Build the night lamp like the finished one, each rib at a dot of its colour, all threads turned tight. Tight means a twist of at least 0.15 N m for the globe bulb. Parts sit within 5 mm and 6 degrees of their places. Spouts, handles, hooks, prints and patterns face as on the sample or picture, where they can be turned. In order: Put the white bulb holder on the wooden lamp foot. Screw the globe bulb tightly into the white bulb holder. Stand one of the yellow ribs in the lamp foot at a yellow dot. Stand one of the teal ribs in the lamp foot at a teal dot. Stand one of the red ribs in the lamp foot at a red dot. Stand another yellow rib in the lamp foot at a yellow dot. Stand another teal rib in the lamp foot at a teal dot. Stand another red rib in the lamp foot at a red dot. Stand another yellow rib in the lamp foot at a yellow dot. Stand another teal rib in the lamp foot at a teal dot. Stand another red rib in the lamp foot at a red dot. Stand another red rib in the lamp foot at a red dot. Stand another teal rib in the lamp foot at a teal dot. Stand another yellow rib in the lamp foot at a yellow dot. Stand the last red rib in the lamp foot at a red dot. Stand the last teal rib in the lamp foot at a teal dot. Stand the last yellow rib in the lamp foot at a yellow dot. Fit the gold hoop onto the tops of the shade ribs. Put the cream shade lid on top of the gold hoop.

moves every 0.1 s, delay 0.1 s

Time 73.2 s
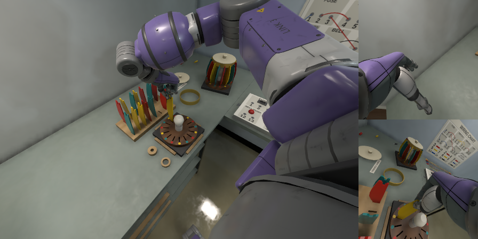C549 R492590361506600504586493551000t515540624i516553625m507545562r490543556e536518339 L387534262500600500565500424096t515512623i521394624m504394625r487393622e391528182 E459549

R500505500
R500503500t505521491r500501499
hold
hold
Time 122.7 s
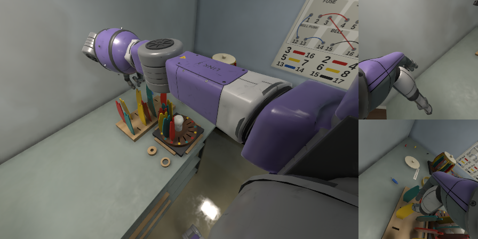C549 R452595386499600497571503570002t515534624i515560626m507544574r490540566e494537323 L387535263500600500565500424096t515512623i521394624m504394625r487393622e391528182 E459549

R500513500t499503500i500497500
R500511500t500505500i501495500
R499507500t500505500i501494500
R499503499t500505500i501494500
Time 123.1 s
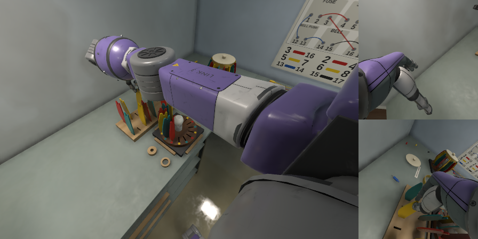C549 R452600386499600497571503570000t515537624i516557626m507544574r490540566e490540320 L387535263500600500565500424096t515512623i521394624m504394625r487393622e391528182 E459549

Rt500505500i501494500
Rt500507498i501492497r500500499
Rt502515493i503484492m500500497r500500497
R500500500t503523489i504479489
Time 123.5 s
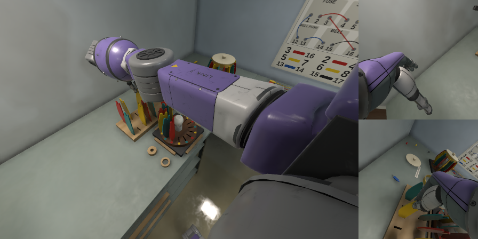C549 R451601386499600497571503570000t515539625i517553626m507544574r490540565e489540319 L387535263500600500565500424096t515512623i521394624m504394625r487393622e391528182 E459549

R500495501m500500497r500500497
R501486502t503523490i504478489m500500497r500500497
R502472503t503522491m500500497
R503460504m500500497r500500497
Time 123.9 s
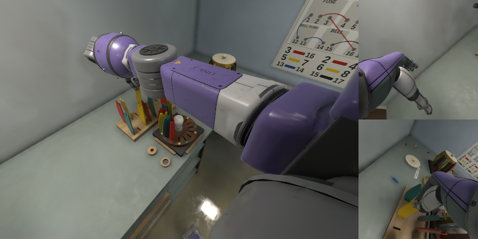C549 R452597387499600497571503570000t515541624i516553625m507544570r490540561e491539321 L387535263500600500565500424096t515512623i521394624m504394625r487393622e391528182 E459549

R504450504500499500500
R506447503500498499500m500500497r500501497
R509448499500494499500e527471517
R511453494500489500500e538473521
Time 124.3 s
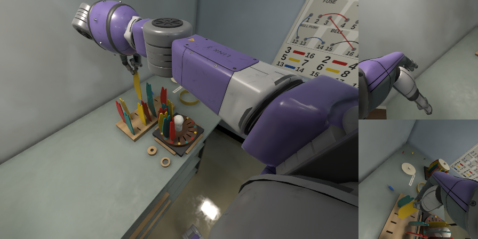C549 R454575388500600498569502572000t515541624i516553625m507544566r490541558e497529326 L387535263500600500565500424096t515512623i521394624m504394625r487393622e391528182 E459549

R515458489500484500500m500500497r500501498e545477521
R518456484500479500500
R522460478500475499500
R525461473501469499500
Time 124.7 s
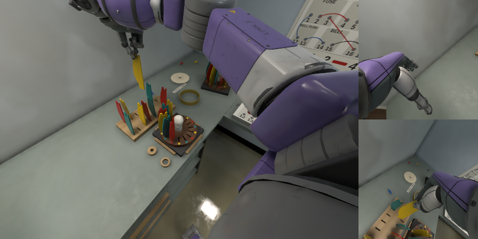C549 R461556383500600499548501588000t515541624i516553625m507544563r490542556e516518335 L387535263500600500565500424096t515512623i521394624m504394625r487393622e391528182 E459549

R527468469501465499500
R528479466501463500500e564494502
R527490464501462500500
R527497462501462500500
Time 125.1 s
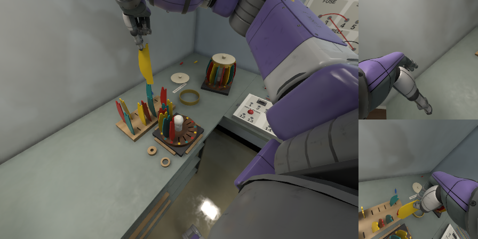C549 R472544369501600503498497600000t515541624i516553625m507544563r490542556e542514338 L387535263500600500565500424096t515512623i521394624m504394625r487393622e391528182 E459549

R526500463500463500500
R527500463500462501500
R526500464500462502500
R527501464500462502500
